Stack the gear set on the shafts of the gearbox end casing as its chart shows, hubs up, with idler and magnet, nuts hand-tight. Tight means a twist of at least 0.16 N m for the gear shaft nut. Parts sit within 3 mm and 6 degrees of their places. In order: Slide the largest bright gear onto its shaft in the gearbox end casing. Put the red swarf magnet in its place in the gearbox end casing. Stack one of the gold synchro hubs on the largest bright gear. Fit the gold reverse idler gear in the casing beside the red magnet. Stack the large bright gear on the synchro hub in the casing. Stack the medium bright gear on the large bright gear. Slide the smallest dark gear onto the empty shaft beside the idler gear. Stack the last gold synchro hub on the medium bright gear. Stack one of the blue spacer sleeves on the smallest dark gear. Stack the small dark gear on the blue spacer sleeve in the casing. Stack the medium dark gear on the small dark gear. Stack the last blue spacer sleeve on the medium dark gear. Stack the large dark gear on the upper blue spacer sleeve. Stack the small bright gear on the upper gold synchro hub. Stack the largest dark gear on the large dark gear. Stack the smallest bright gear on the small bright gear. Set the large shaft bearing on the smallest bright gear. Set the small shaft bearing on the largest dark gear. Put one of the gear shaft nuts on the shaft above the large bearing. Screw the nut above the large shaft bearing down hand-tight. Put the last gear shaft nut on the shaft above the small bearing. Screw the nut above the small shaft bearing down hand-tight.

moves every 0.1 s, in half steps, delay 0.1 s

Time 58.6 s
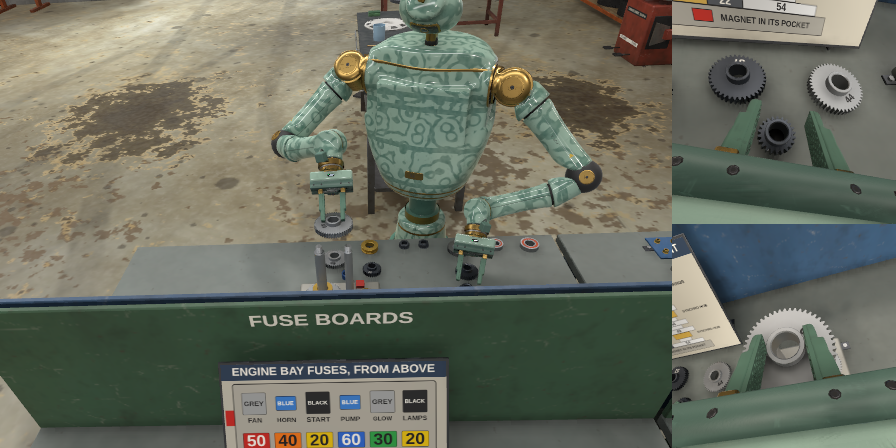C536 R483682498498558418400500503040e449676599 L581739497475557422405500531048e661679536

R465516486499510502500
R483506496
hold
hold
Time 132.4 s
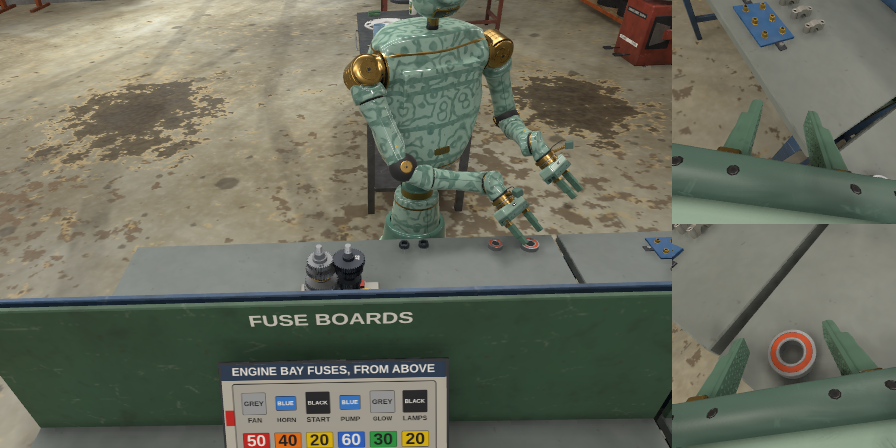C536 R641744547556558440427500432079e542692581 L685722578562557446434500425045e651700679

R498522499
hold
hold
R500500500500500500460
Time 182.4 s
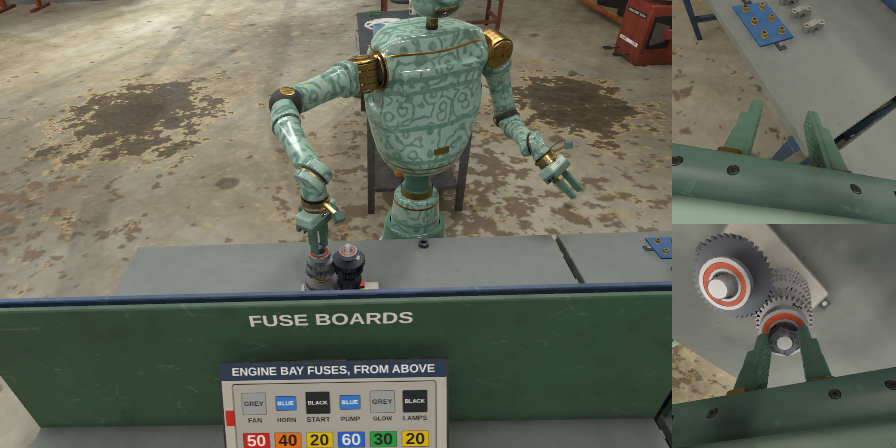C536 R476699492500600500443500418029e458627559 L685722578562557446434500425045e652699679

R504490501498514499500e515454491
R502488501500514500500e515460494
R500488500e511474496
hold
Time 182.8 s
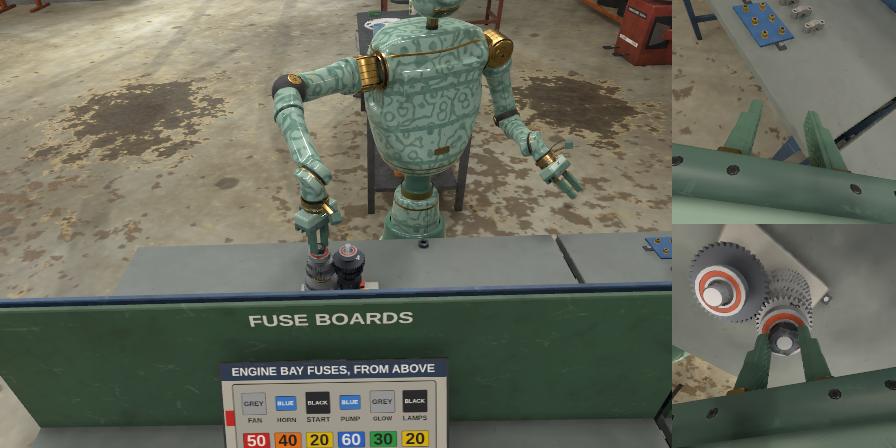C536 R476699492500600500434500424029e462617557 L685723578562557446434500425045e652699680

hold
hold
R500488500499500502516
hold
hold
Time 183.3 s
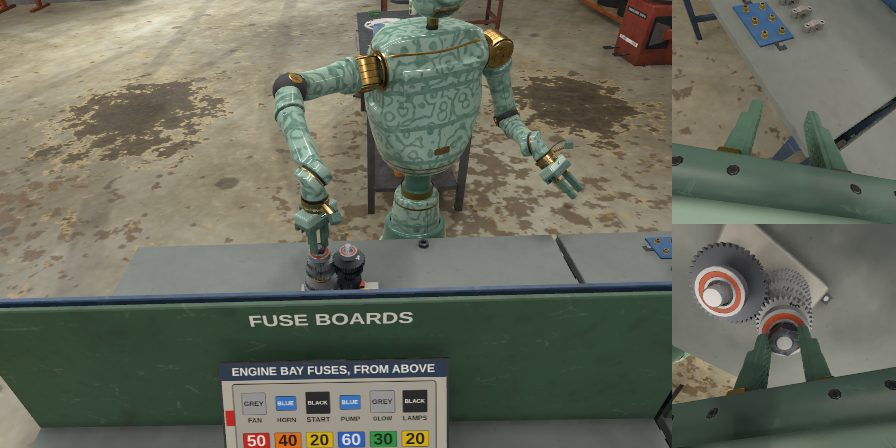C536 R476699492500600500434500425031e462616557 L685722578562557446434500425045e652699680

hold
R502502501501474498500e493516502
R502502501501430498500e484536507
R502502501500402500500e482544509 Le499502502
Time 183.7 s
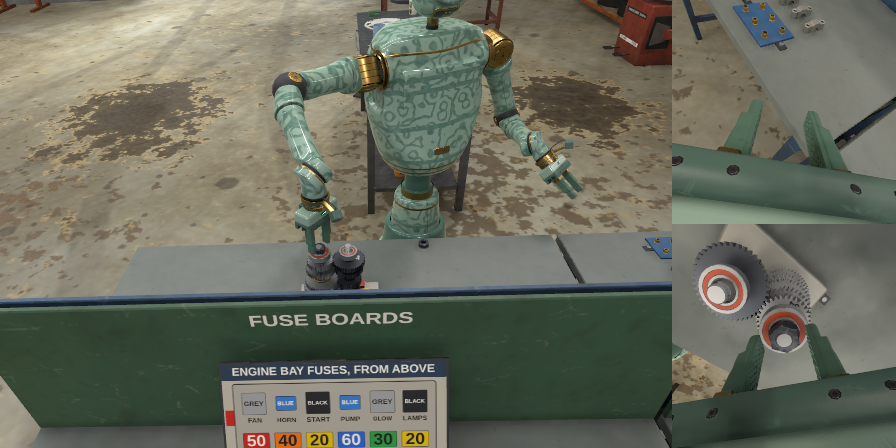C536 R477698492501600500447500415045e460619558 L685723578562557446434500425045e652700679

R499502502499394502500
R499500502499390502500
R500500500500390500500
R500500500502390501500
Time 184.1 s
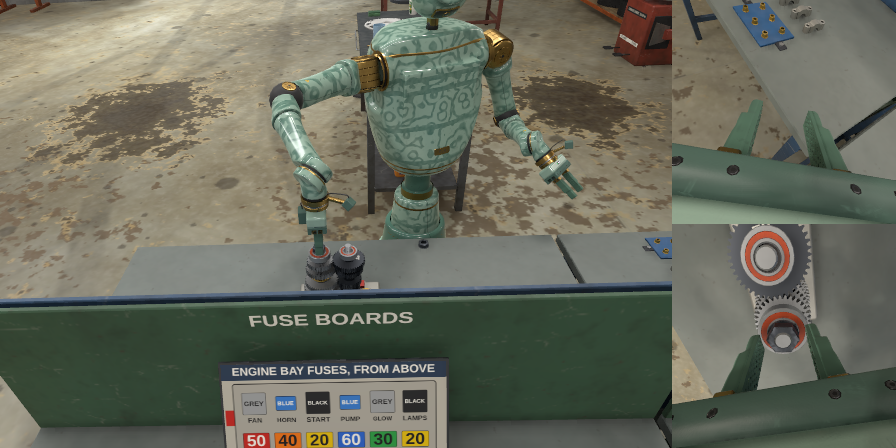C536 R476698492500600500515500401045e459623559 L685722578562557446434500425045e652700679

R500500500502392501500
R500500500500394500500
R500500500500392500500
R500498500500390500500
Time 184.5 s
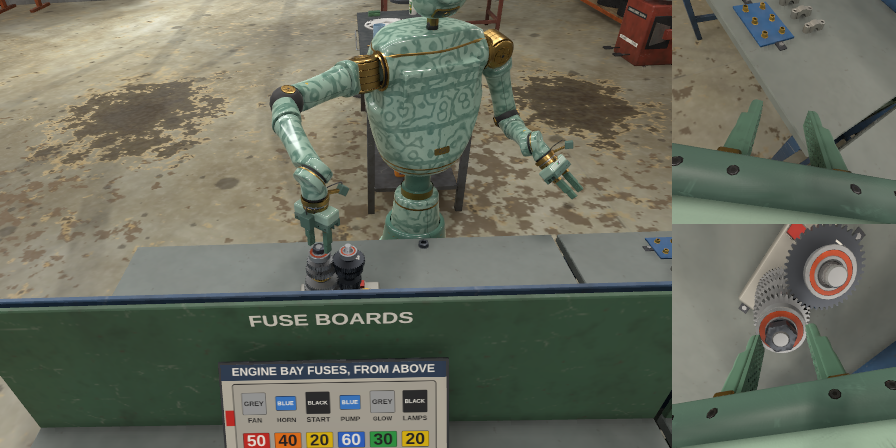C536 R476698492500600500584500445045e458626559 L685723578562557446434500425045e652700679

R500498500500392500500e500502500
R500500500499392502500
R500500500499392502500
R499500502500390500500
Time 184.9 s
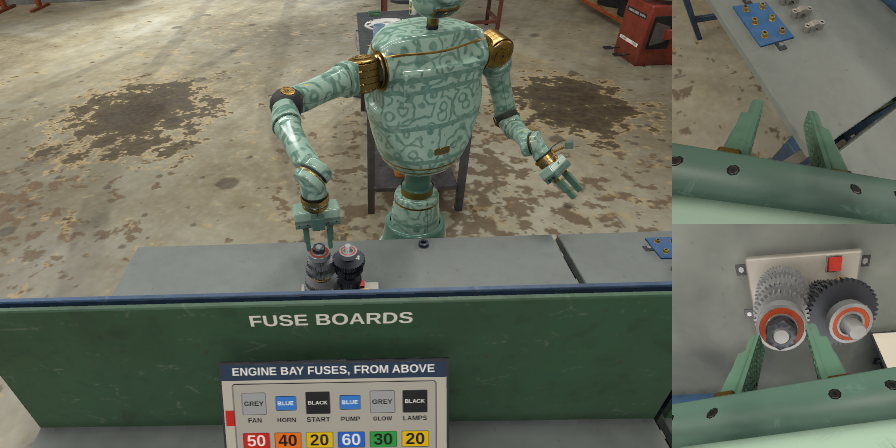C536 R476698492500600500597500525045e458627559 L685722578562557446434500425045e652700679

R499500502500390500500e499500502
R500500500500392500500
R501498498500392500500
R500500500499392502500
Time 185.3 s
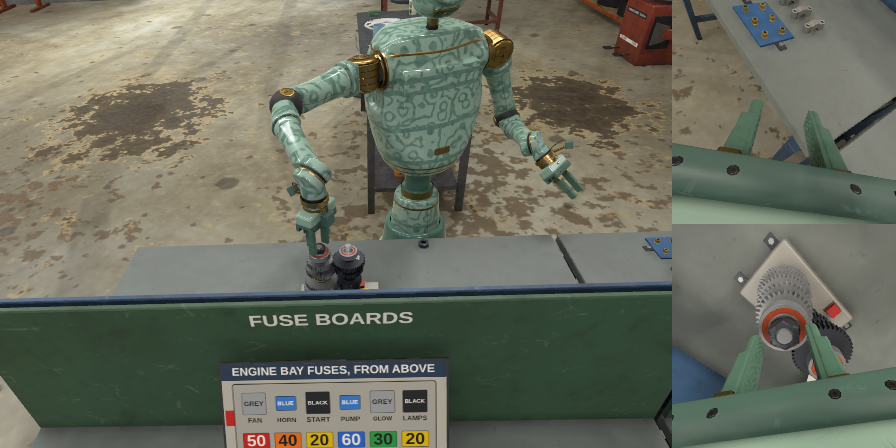C536 R476698492500600500545500589045e458628559 L685722578562557446434500425045e652699679

R499500502497392500500
R499500502500392500500
R500500500500390500500e503498497
R501498498499392502500
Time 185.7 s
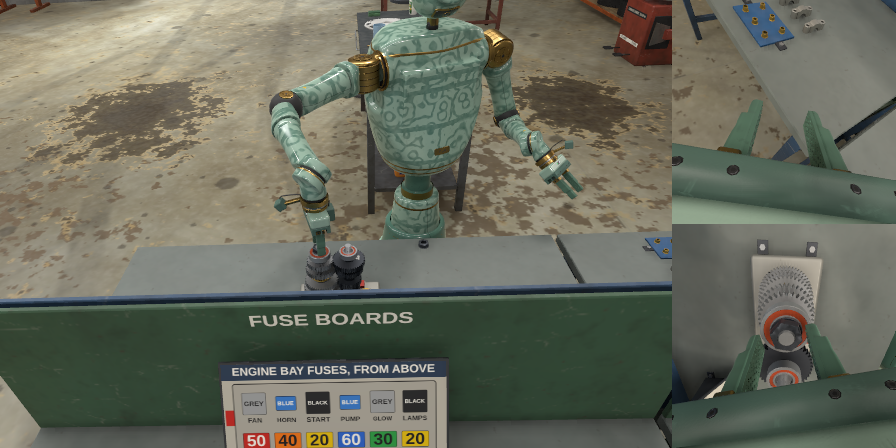C536 R475698492500600500464500593045e458630560 L685722578562557446434500425045e652699679

R500498500497390500500
R499500502500390500500
R499500502500392500500
R500500500498394499500
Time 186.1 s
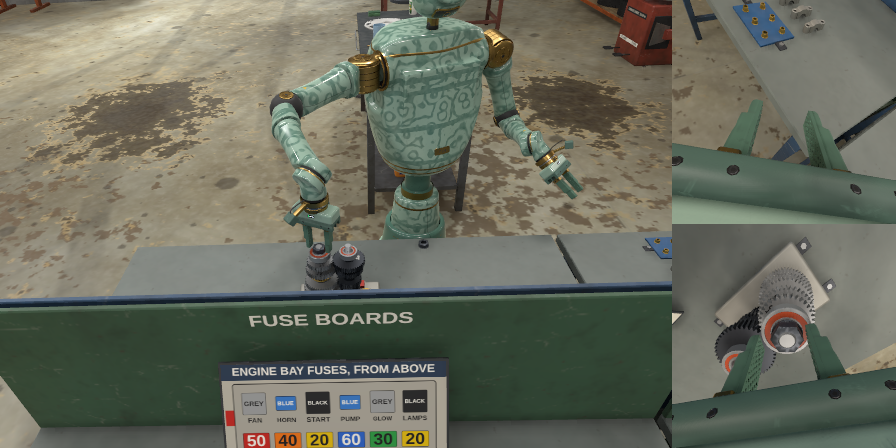C536 R475698492500600500406500535045e458630560 L685722578562557446434500425045e652700679

R500500500499390502500
R500498500499414502500
R500498500500452500500
R499500502500476500500
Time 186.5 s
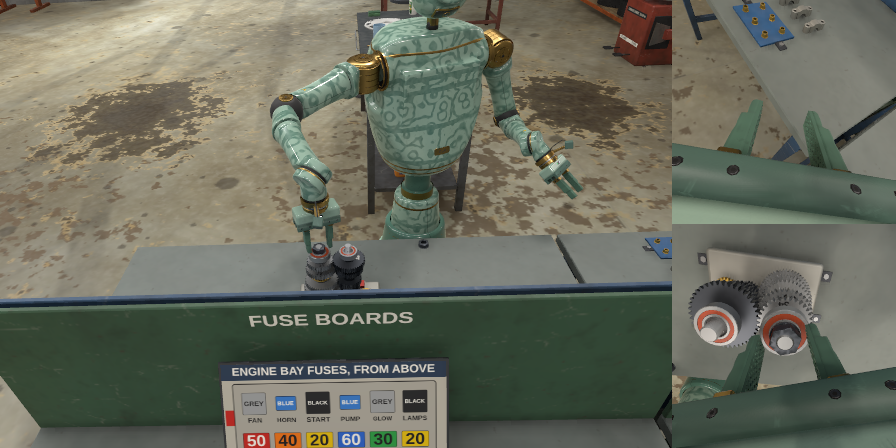C536 R476697491500600500408500460045e458632560 L685722578562557446434500425045e652700679

R500500500498484499500
R500498500498486499500e500492497
R500498500500486500500
R500498500500486500500
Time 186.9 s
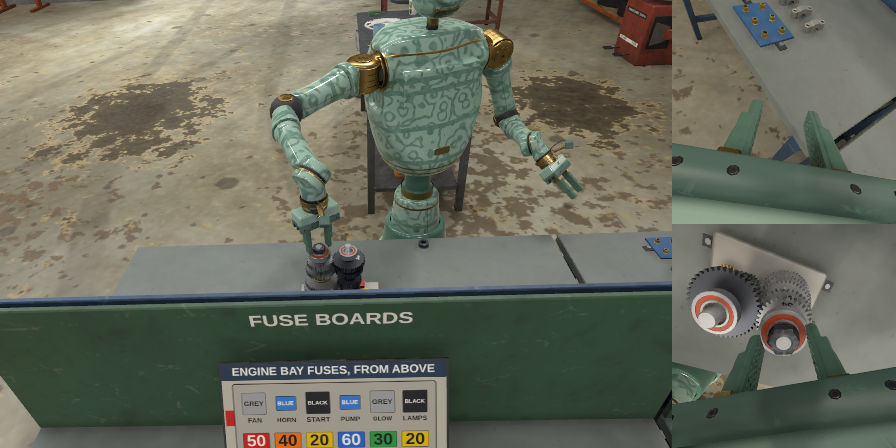C536 R475697491500600500416500445045e458631560 L685723578562557446434500425045e652700679

R499500502500486500500
R499500502500486500500
R502500501500484500500
R504500501500484500500e501516498
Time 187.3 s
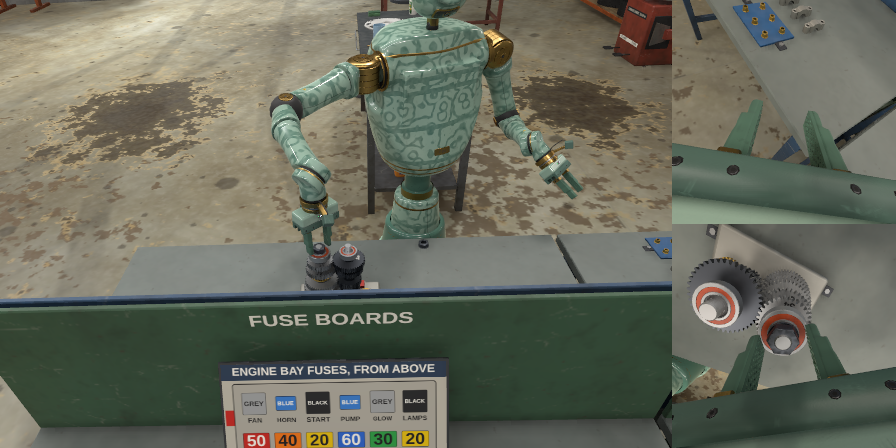C536 R475698492500600500422500437045e458631560 L685722578562557446434500425045e652700679

R502502501500486500500e499530504
R506502499500484500500e503542503
R504500501501484498500e507554504
R495502503501490498500e506552505
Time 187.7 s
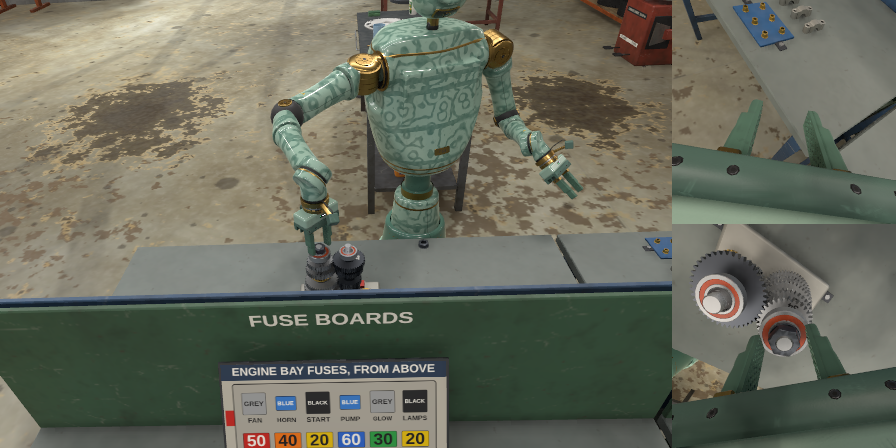C536 R476697491500600500431500428045e458637560 L685722578562557446434500425045e652700679

R492502504500496500500
hold
hold
hold
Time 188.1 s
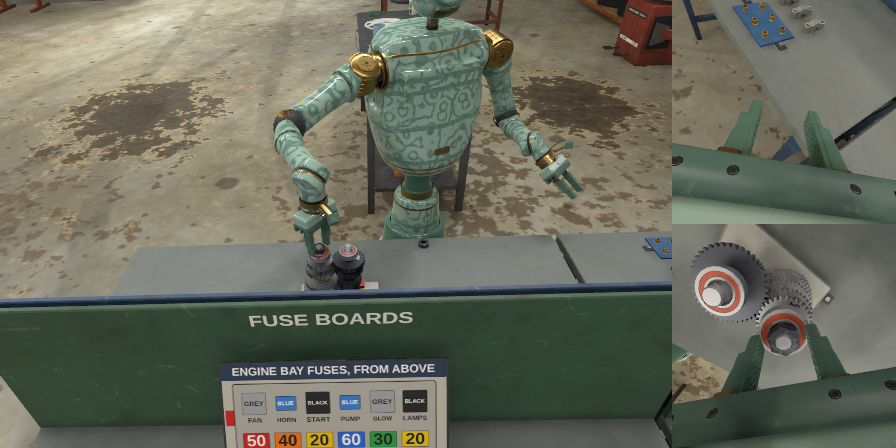C536 R475697492500600500434500425045e459644561 L685722578562557446434500425045e652700679

R500500500500500500460
R500500500500500500460
R502500501500500500463
hold
R500500500500520500500
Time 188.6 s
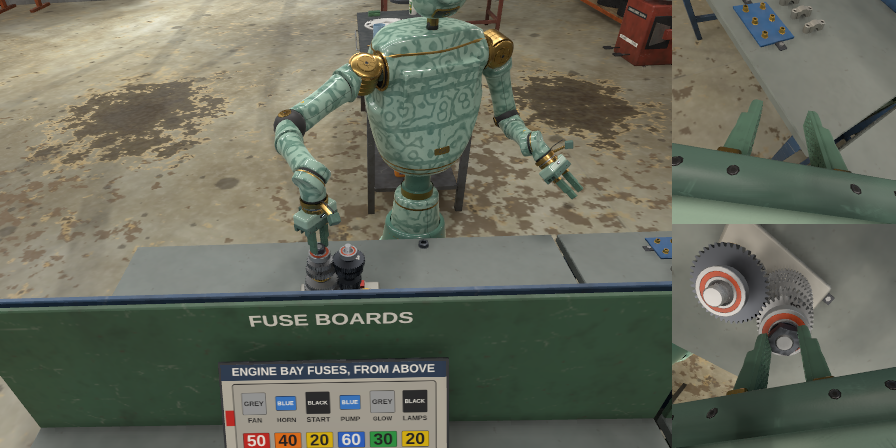C536 R475698492500600500434500424029e459644561 L685722578562557446434500425045e652700679

R500500500500562500500
R500500500500592500500
R502500501502602501500
R502500501503602500500
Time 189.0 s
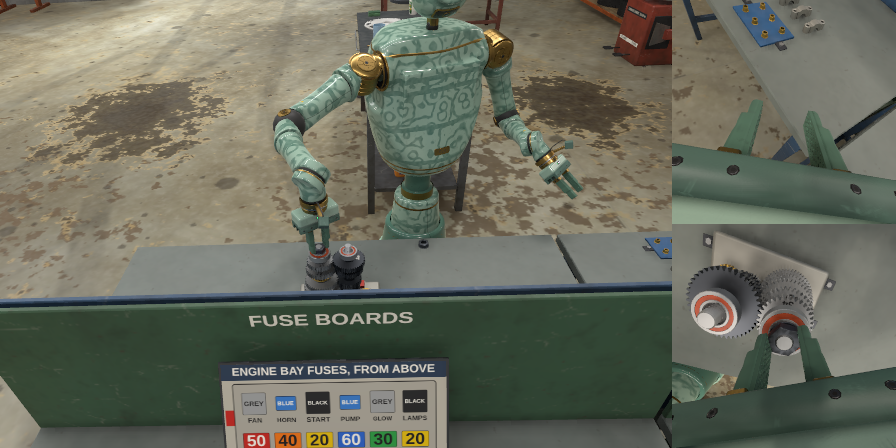C536 R475698492500600500410500457029e458643561 L685722578562557446434500425045e652700679

R504500501503602500500
R504498501503602500500
R504498501501604498500
R506498502501602498500
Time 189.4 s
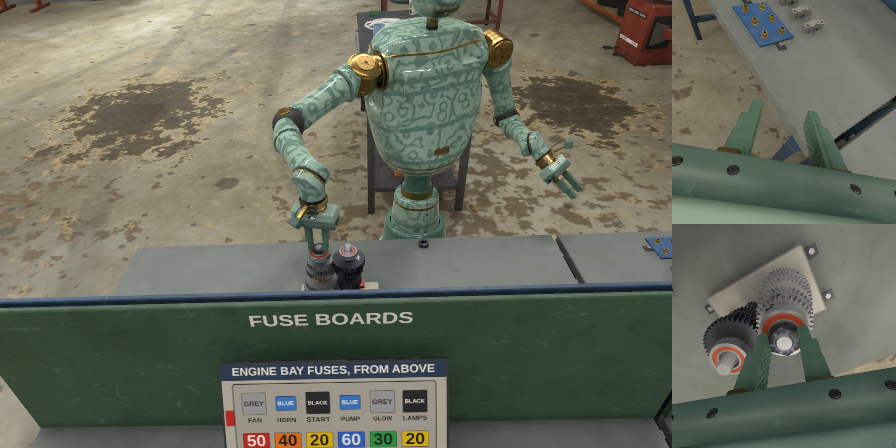C536 R475698492500600500406500535029e458642561 L685722578562557446434500425045e652700679

R507498501503604500500
R507498501503602497500
R510498500501604498500
R510498500501604498500
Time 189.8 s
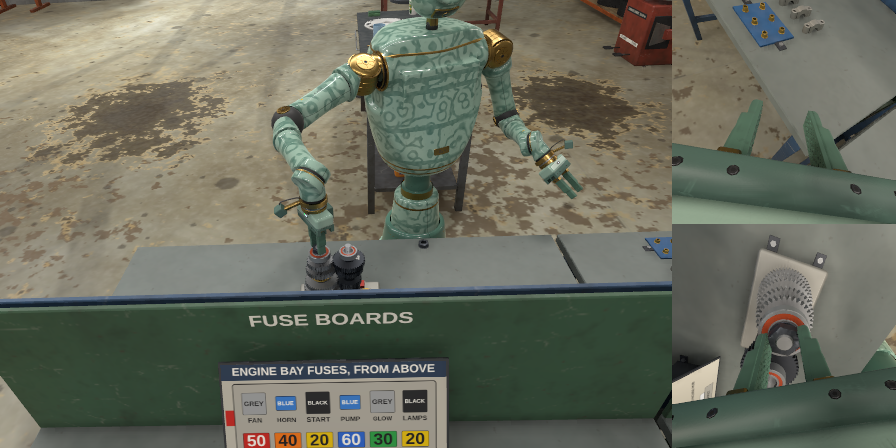C536 R474698492499600499469500595029e458641561 L685722578562557446434500425045e652700679

R510498500503602497500
R511498499503602497500
R511498499503602497500
R510498498500604497500
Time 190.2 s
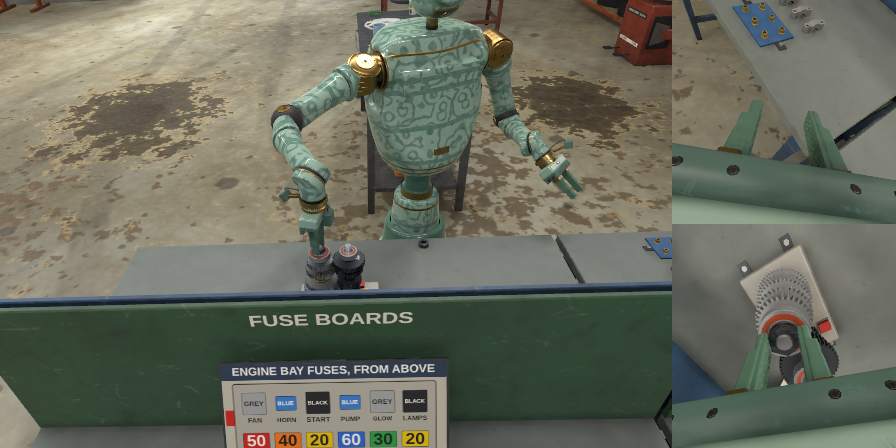C536 R474698492499600500546501589029e458640561 L685722578562557446434500425045e652700679

R510498498500602497500
R511498496501602496500
R511498496500602497500
R511498496500604497500
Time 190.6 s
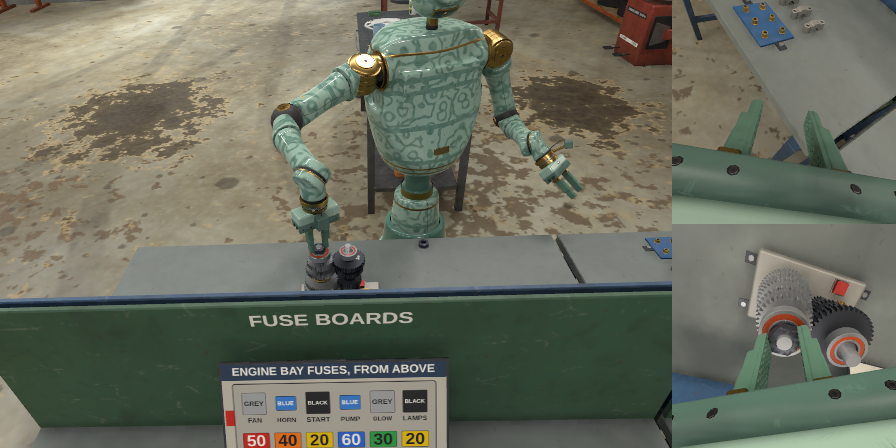C536 R475698493499600500592501540029e457639561 L685722578562557446434500425045e652700679

R509498495500602497500
R508498496500604497500
R508498496500604497500e500488497
R508498496500602497500
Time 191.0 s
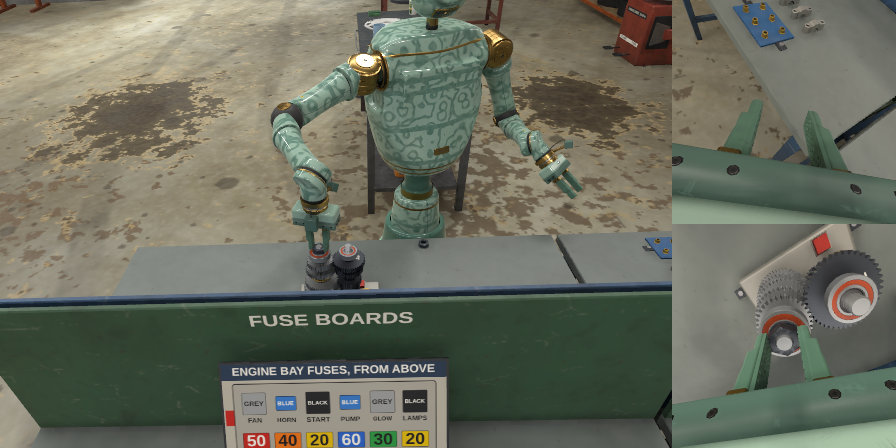C536 R475698493499600500592501462029e457639561 L685722578562557446434500425045e652700679

R508498496500604497500
R508498496500602497500
R507498498500602497500
R507498498500604497500
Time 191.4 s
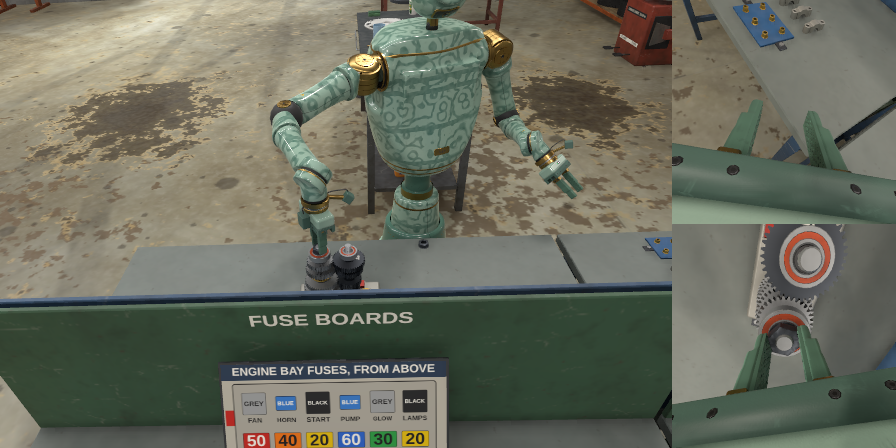C536 R475698492499600500538500407029e457637561 L685722578562557446434500425045e652700679

R508496499500604497500
R507496501500584497500
R507496501500550497500
R509496502501524498500
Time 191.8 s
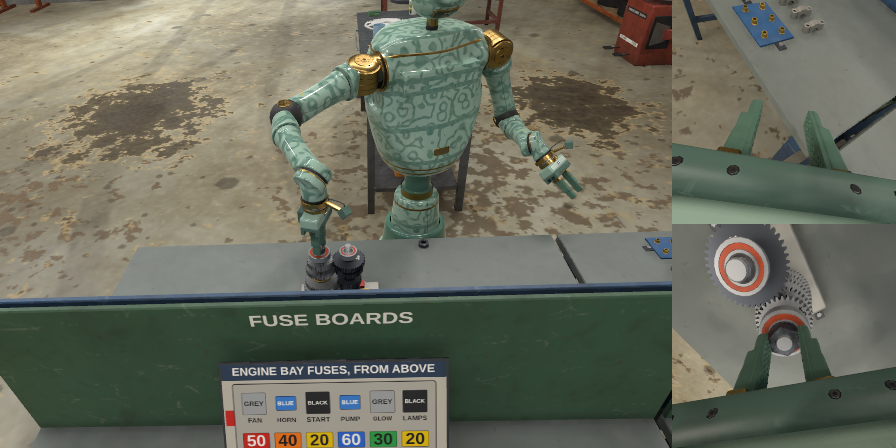C536 R475698492499600500465500406029e457636561 L685722578562557446434500425045e652700679

R509496502501516498500
R512496502500514497500e502482494
R510494500498514499500e501458496
R510494500500516500500e507446488
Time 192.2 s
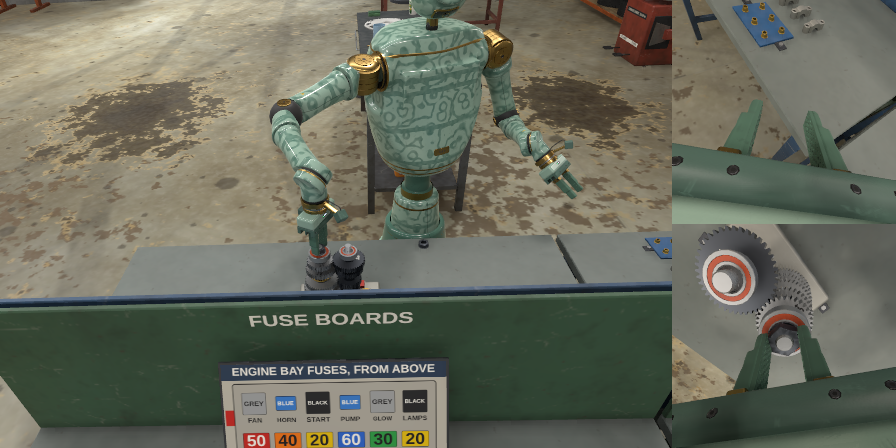C536 R475698492499600500452500413029e457634560 L685722578562557446434500425045e652700679

R507492501500516500500e508444491
R506490499500520500500e516438490 Le500498500
R503488500498524499500e522432489
R501488498498518499500e518452491
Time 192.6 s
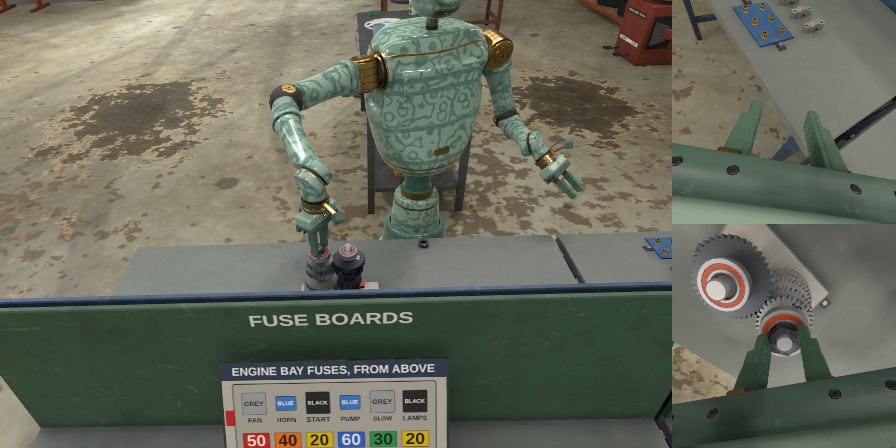C536 R476699492500600500441500419029e460622558 L685722578562557446434500425045e652700679

R501488498500510500500e510476498
hold
hold
R500488500499504502522
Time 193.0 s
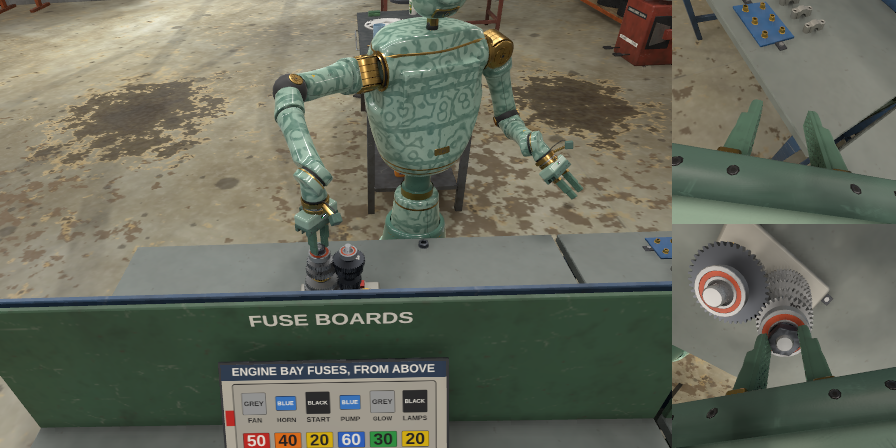C536 R476700492501600501435501424030e462616557 L685723578562557446434500425045e652700680

hold
hold
R500488500
hold
hold
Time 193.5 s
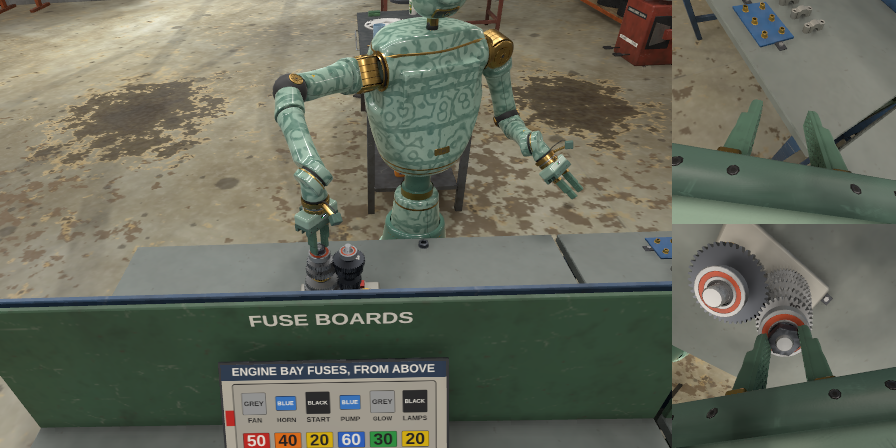C536 R476699492500600500435500424044e462616557 L685722578562557446434500425045e652700679

R499500502500500500500
R500484500500498500500
R502456501500494500500
R516452516500470500500
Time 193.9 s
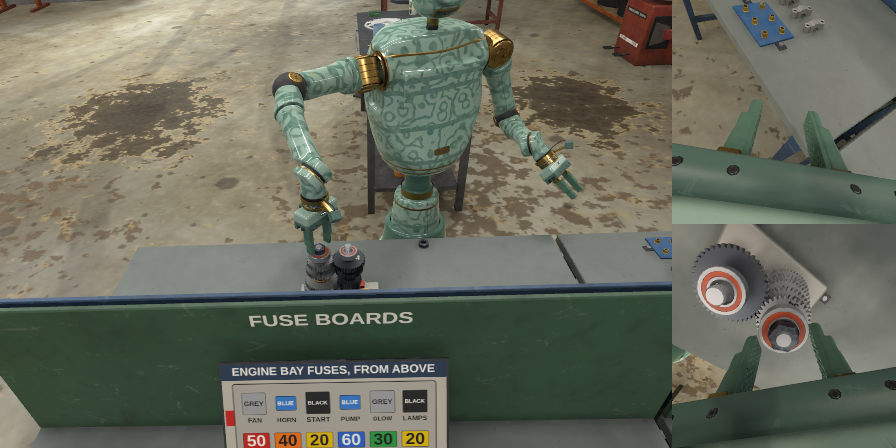C536 R476697492500600500435500424052e462615558 L685723578562557446434500425045e652700679

R534470531500436500500e471520523
R543490536502414501500e471542520
R542500537502408501500e479530516
R545504537502408501500e487518510
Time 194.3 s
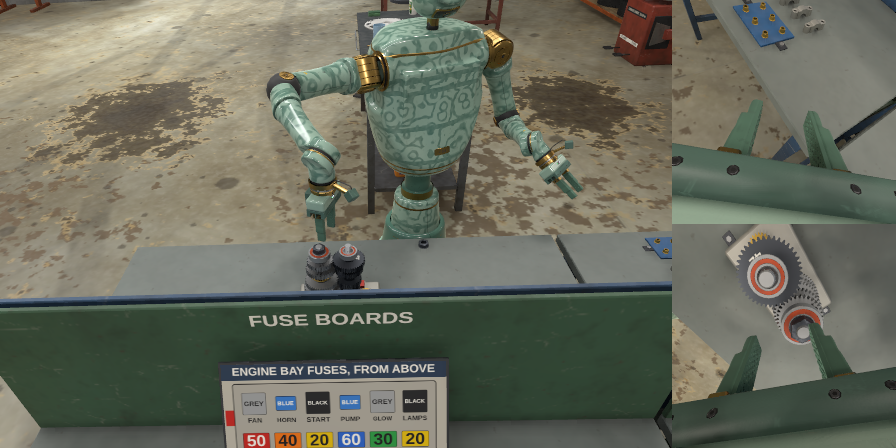C536 R483689497500600500472500404052e457619562 L685723578562557446434500425045e652700679

R546504538500408500500e493512505
R545508537500408500500e495508503
R542512534502408501500e499504502
R540516533503408500500
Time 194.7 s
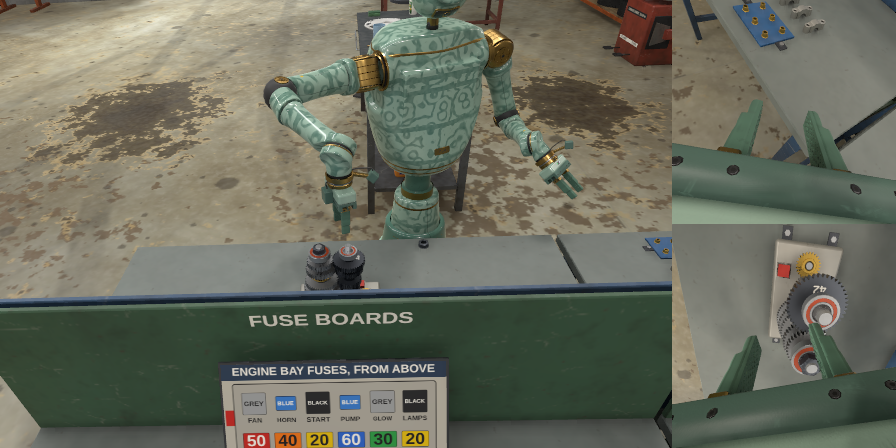C536 R493690505500600499541499409052e454621564 L685723578562557446434500425045e652699679

R540520533501408498500
R539524532500410500500
R539528532500410500500
R539530532502408501500
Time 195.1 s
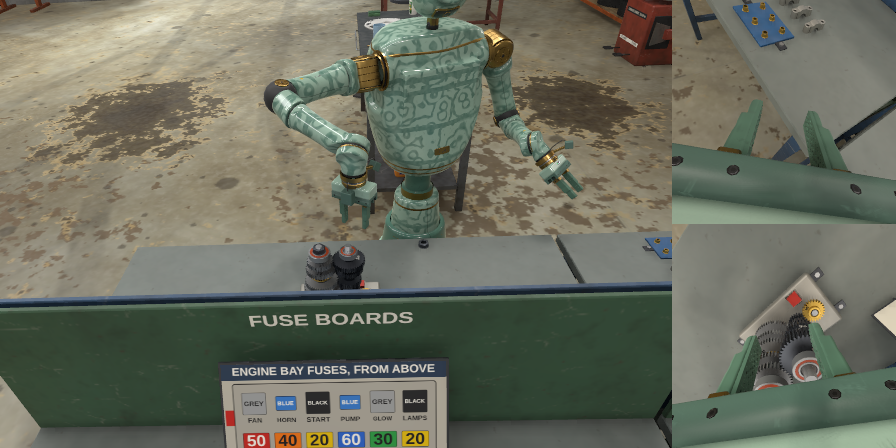C536 R501695512500600499591500458052e455623563 L685722578562557446434500425045e652699679

R537532530502408501500e510506488
R537534530500406500500e514506486
R537532530501408498500e514506486
R537532530501408498500
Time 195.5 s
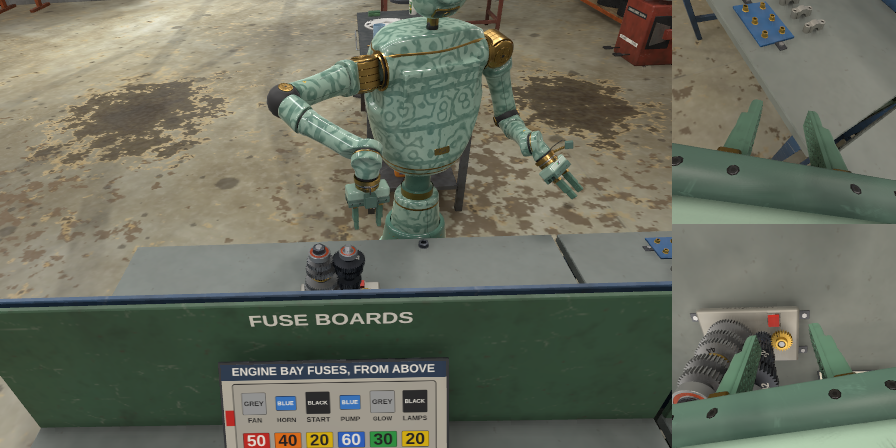C536 R510702519499600499596501528052e457625561 L685723578562557446434500425045e652700679

R537530530500410500500
R537532530500408500500
R537532530500410500500
R537532530500410500500
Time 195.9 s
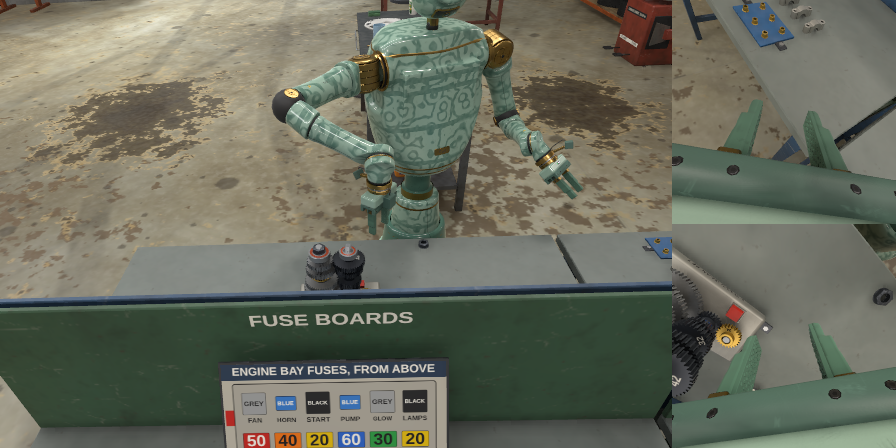C536 R518709525500600500554500584052e461628557 L685722578562557446434500425045e652700679

R537532530498408499500e522512482
R537532530498408499500e527510480
R537532530500406500500
R538532529500408500500
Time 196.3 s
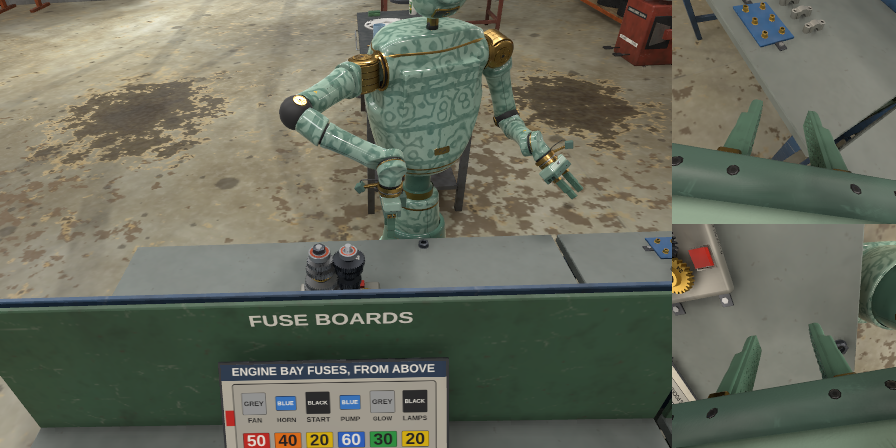C536 R527717532500600500486500599052e466631553 L685722578562557446434500425045e652700679

R537532530500408500500
R536530529500410500500
R537532530500408500500
R539532532500408500500
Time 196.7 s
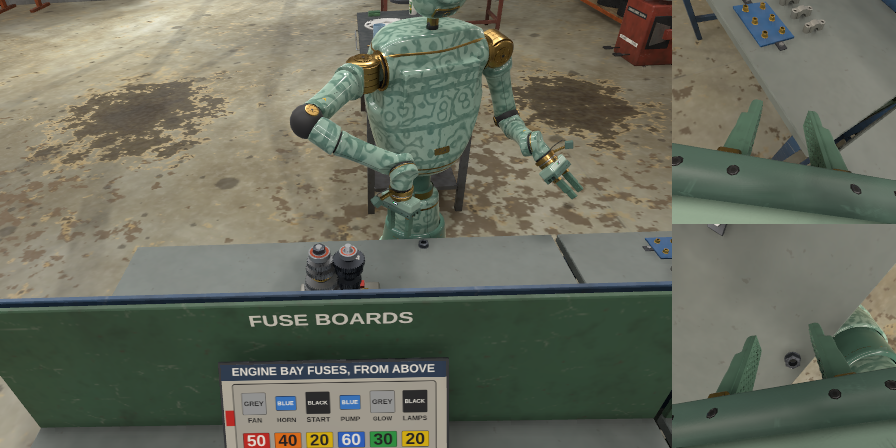C536 R535724538499600500425500566052e473635549 L685723578562557446434500425045e652700679

R537532530500408497500e537518484
R537530530500408497500
R537530530500410500500
R536532529500410500500
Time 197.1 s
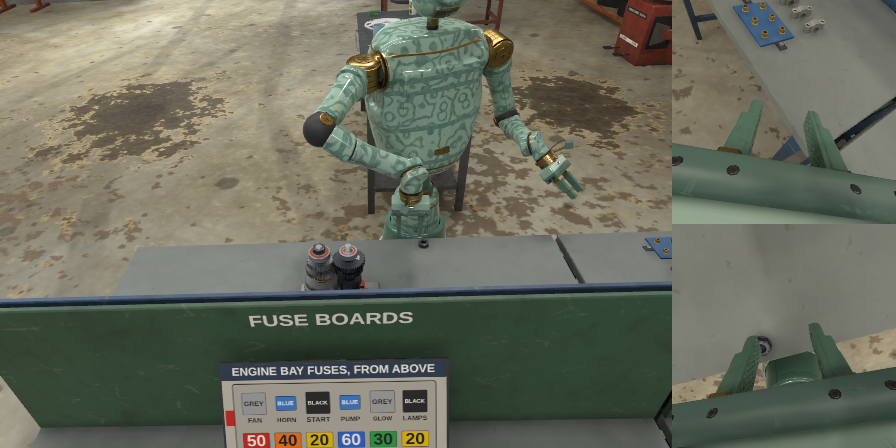C536 R543731545500600500400500500052e482640545 L685723578562557446434500425045e652700679

R537532530498408499500
R536530529498412499500
R531526525500422500500
R526522522500434500500
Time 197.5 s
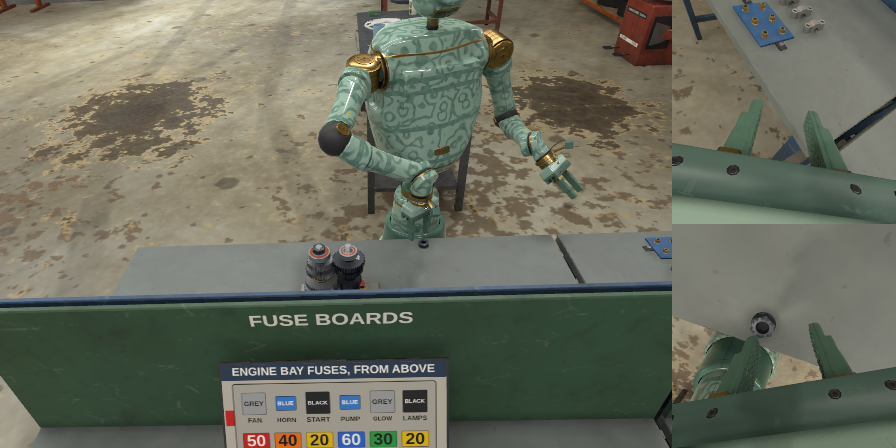C536 R552739552500600500428500431052e494647542 L685722578562557446434500425045e652700679

R519516518498448499500
R511508509498470499500
R505504504
hold
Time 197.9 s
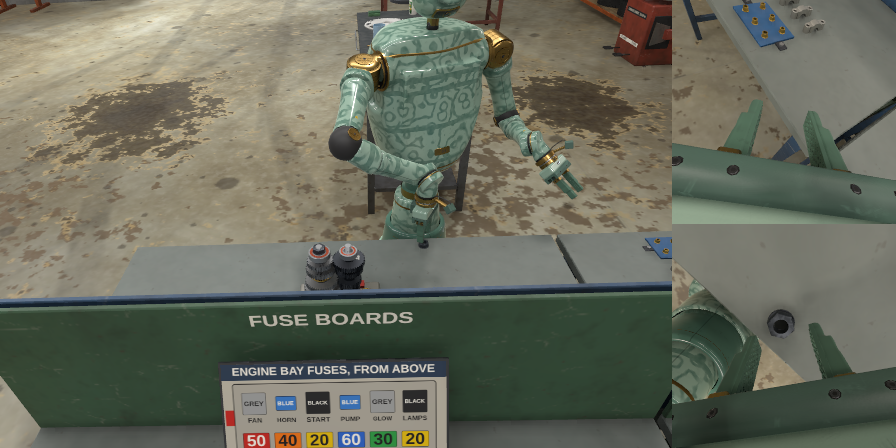C536 R556742555500600499454499411052e497649542 L685722578562557446434500425045e652700679

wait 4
R499498502
hold
hold
R500502500
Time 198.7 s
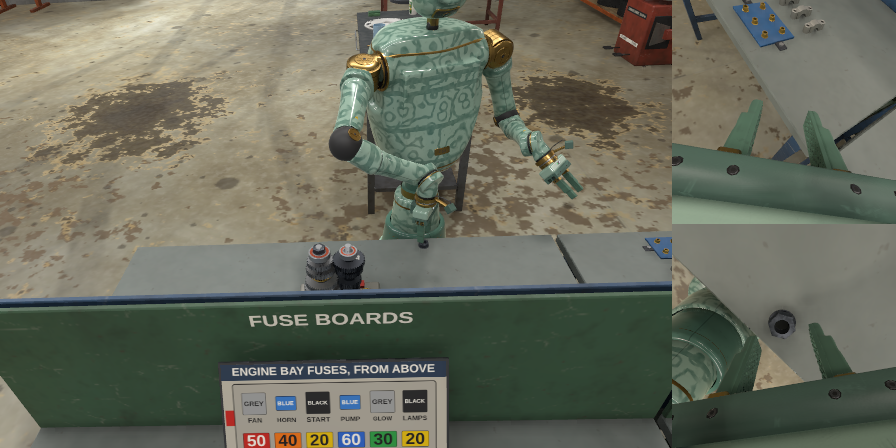C536 R556743555500600499454499411052e497649542 L685722578562557446434500425045e652700679

R500518500
R502534501
R503536503
R502532501500502500500
